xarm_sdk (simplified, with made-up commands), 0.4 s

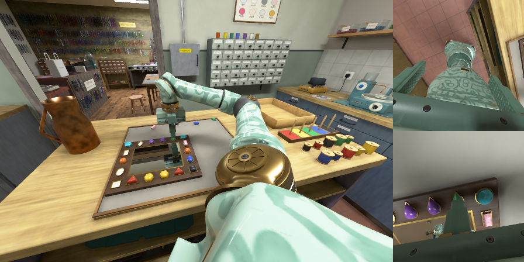R 370 -491 1111, 2 0 -100, -81 -59 -1, 0. L 336 92 1391, 0 0 -100, 0 -100 0, 110. Base. Head -68 32. Camera 88 -81 1428, 33 -79 -52, -92 -38 0
right.set_servo_cartesian([370.0, -490.7, 1111.4, -179.4, -0.7, -53.7])
right.set_gripper_position(0)
left.set_servo_cartesian([335.5, 92.0, 1391.5, 179.8, 0.0, 0.1])
left.set_gripper_position(850)
base.move(0.0, 0.0, 0.0)
head.move(-67.5, 31.5)

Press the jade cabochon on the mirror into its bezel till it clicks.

right.set_servo_cartesian([370.5, -490.9, 1110.0, -179.8, -0.1, -53.6])
left.set_servo_cartesian([336.9, 89.9, 1391.7, 179.9, 0.1, 0.1])
base.move(0.1, 0.1, 0.0)
head.move(-67.4, 31.5)
